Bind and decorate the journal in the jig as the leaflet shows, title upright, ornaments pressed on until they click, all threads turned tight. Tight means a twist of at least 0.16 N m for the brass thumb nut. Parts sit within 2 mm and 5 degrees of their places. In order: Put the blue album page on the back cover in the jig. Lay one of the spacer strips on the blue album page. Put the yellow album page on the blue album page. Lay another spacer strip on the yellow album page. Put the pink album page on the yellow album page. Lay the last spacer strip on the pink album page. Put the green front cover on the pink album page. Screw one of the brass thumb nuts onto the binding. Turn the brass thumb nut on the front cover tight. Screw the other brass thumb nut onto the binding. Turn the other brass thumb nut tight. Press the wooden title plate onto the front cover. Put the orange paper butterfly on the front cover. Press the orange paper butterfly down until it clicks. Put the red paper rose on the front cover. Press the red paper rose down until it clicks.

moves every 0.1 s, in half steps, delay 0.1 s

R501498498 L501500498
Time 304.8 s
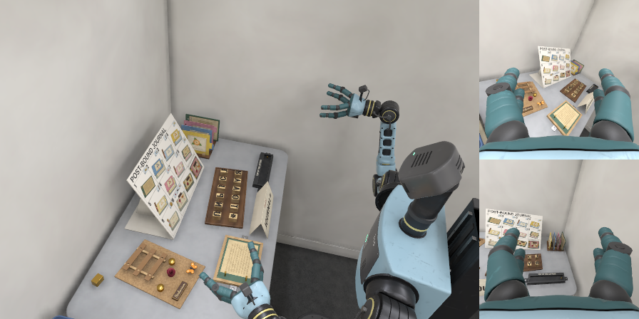C541 R596667531406507534532480593112t519434631i519566631m481566631r481434631e665735493 L513689363452507587582467548112t519566631i519434631m481434631r481566631e577751312

Lt500502499i500498499m500498499r500502499
Lt500510495i500490495m500490495r500510495
Lt500520489i500480489m500480489r500520489
Lt500524484i500475484m500475484r500525484
Lt500519486i500480485m500480485r500520485
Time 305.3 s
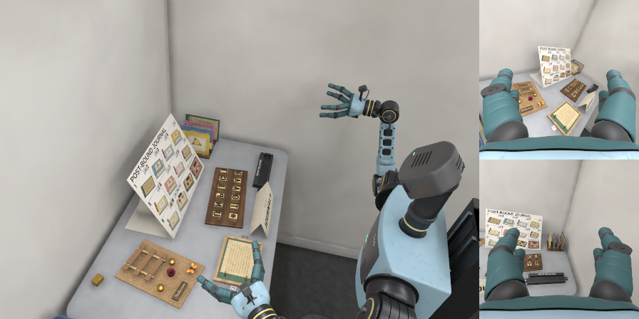C541 R596667531406507534532480593112t519434631i519566631m481566631r481434631e665735494 L513689363452507587582467548112t519580624i519422625m481422625r481578625e577751312

Li500488490m500488490r500512490
hold
hold
R504498498t500501500i500499500m500499500r500501500 L504496498t500499500i500501500m500501500r500499500
R504492498t500512500i500488500m500488500r500512500 L504490498t500487509i500513509m500513509r500487509
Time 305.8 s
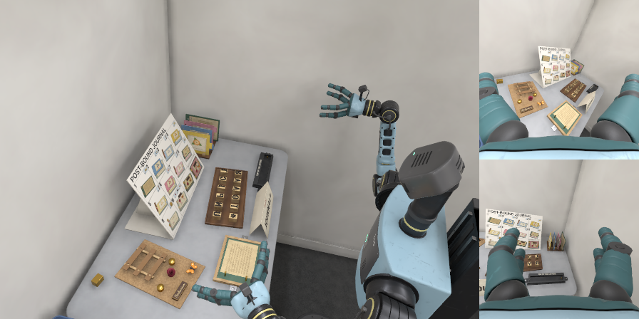C541 R596667531406507534532480593112t519434631i519566631m481566631r481434631e665735494 L513689363452507587582467548112t519594613i519407614m481407614r481593614e577751312

R504484498 L504484498t500487509i500513509m500513509r500487509
Rt500511500i500489500m500489500r500511500 L501486498t500487508i500513508m500513508r500487508
R501490498t500510499i500490499m500490499r500510499 Lt500490506i500510506m500510506r500490506
R501496498t500511500i500490500m500490500r500510500 Lt500493503i500511505m500511505r500489505
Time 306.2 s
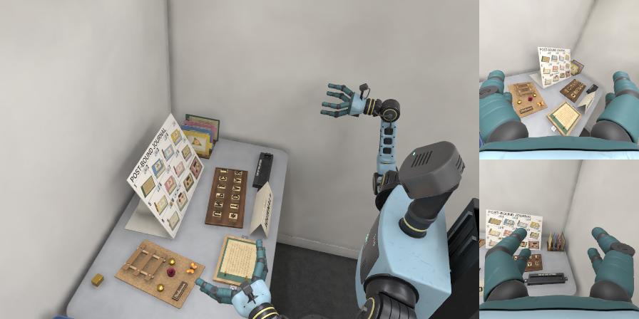C541 R597665531406507534532481593092t519446631i519555632m481555632r481445632e665733495 L513687363452507587582467548112t519580623i519419622m481419622r481581622e576750312

Rt500511500i500489500m500489500r500511500 Lt500497502i500504503m500504503r500496503
Rt500512500i500489500m500489500r500511500 Lt500489505i500518507m500518507r500482507
Rt500512500i500489500m500489500r500511500 Lt500500501i500499500m500499500r500501500
Rt500512500i500489500m500489500r500511500
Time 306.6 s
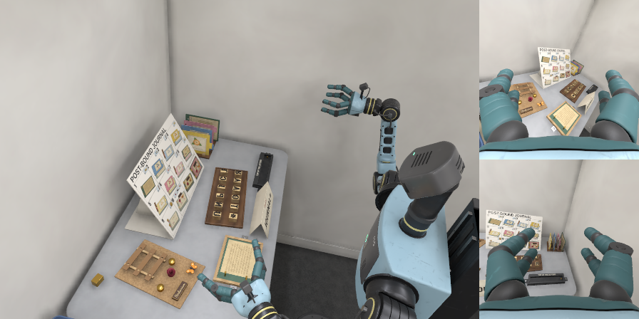C541 R596665531406507534532481593068t519459631i519543631m481543631r481457631e665733495 L513687363452507587582467548112t519573627i519429628m481429628r481571628e576750312

R504498498t500512500i500489500m500489500r500511500 L504500498t500505498
R505498496t500512500i500488500m500488500r500512500
Rt500512500i500488500m500488500r500512500
Rt500511500i500487500m500487500r500513500 L502498497
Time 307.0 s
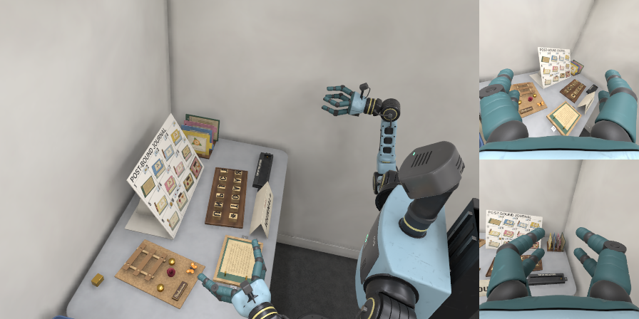C541 R597665531406507534532480593041t519474631i519531632m481531632r481469632e665733495 L513687363452507587582467548112t519574627i519427627m481427627r481573627e576750312

Rt500506500i500488500m500488500r500512500
Rt500504500i500494500m500494500r500506500
Rt500503499i500496499m500496499r500504499
R501496498t500501500 L503496499
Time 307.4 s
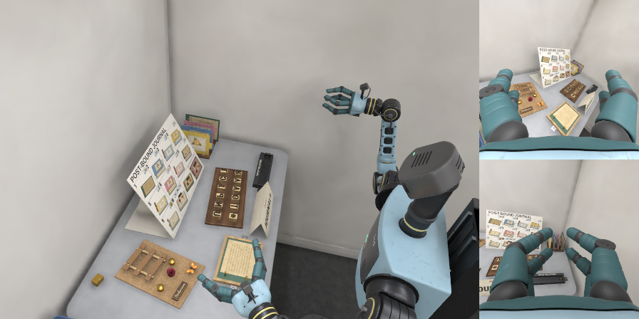C541 R597665531406507534532480593018t519484631i519518632m481518632r481482632e665733495 L513687362452507587582467548112t519574627i519426627m481426627r481574627e576750312

R501486498i500498500m500498500r500502500e500488500 L503488499e501490503
R501474498i500499500m500499500r500501500e500476500 L503474499e502476501
R504460498e501460498 L502460497e502460501
R504446498e499450502 L502448497e498450499
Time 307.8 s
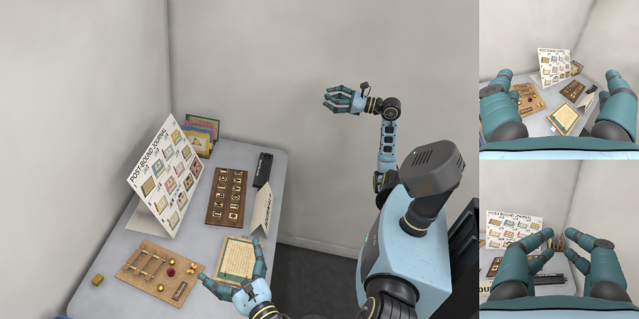C541 R597663531406507534532480593015t519485631i519516631m481516631r481484631e665731495 L513685363452507587582467548112t519574627i519426627m481426627r481574627e575749312

R504434498e501438507 L502436497e490442497
R501434498e501438507 L501434498e490440497
R501440498e501442503 L501440498e495444497
R501446498e500448500 L503446499e500448500
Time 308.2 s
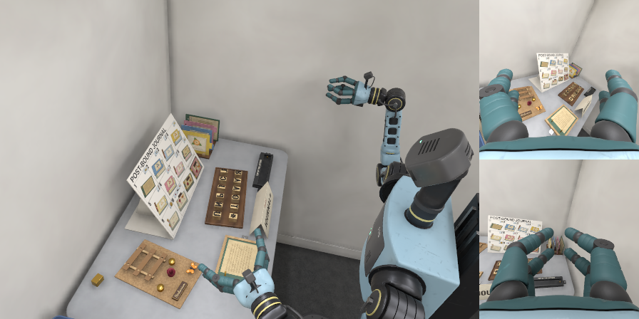C541 R597653531406507534532481593015t519485631i519516631m481516631r481484631e665721496 L513675362452507587582467548112t519574627i519426627m481426627r481574627e574739311

R502446497e500448500 L503448499e500450500
R502450497e501452498 L504450498e502450501
R502448497e500450500 L502450497e502450501
R503450499e498450499 L502450497e502450501
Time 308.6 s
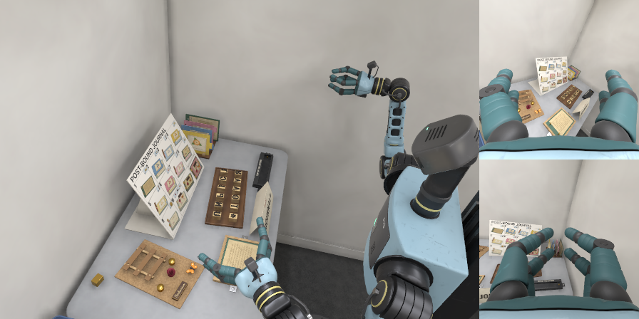C541 R597643531406507534532481593015t519485631i519516631m481516631r481484631e665712496 L513666363452507587582467548112t519574627i519426627m481426627r481574627e574730311

R503448499e498450499 L501448498e502450501
R503448499e500448500 L501446498e500448500
R502446497e501448498 L503446499e500448500
R502446497e501448498 L504448498e502448501
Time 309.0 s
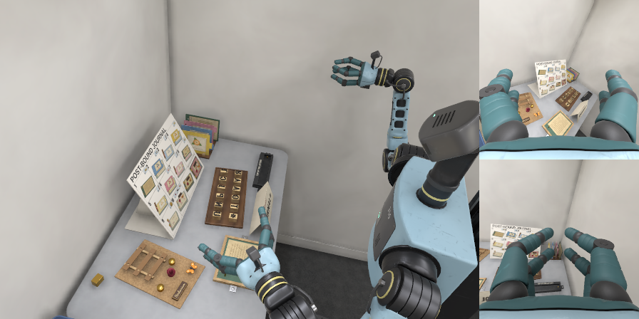C541 R597635531406507534532480593015t519485631i519516631m481516631r481484631e665703496 L513657362452507587582467548112t519574627i519426627m481426627r481574627e574721311

R502446497e500448500 L504448498e503448499
R504452498e499452497 L502452497e506450501
R504460498e499462490 L501460498e511456504
R502474497e500476491 L501476498e510472506
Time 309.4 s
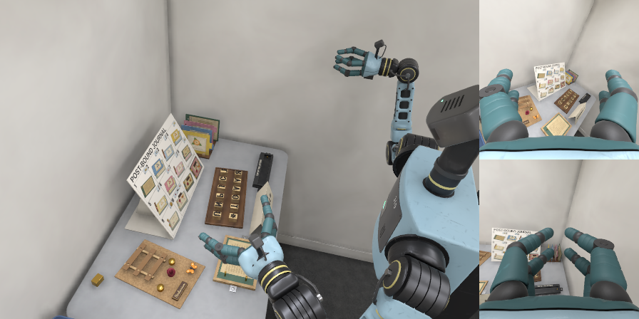C541 R597626531406507534532480593015t519485631i519516631m481516631r481484631e665694496 L513648362452507587582467548112t519574627i519426627m481426627r481574627e574712311

R501488498
hold
hold
hold
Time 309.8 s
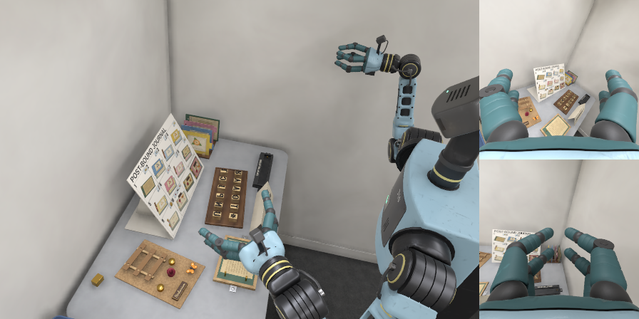C541 R597623531406507534532481593015t519485631i519516631m481516631r481484631e665691495 L513645362452507587582467548112t519574627i519426627m481426627r481574627e576708312

hold
hold
R499496495496498502500
R489494487489492507500
R475492474475482516500e500500500
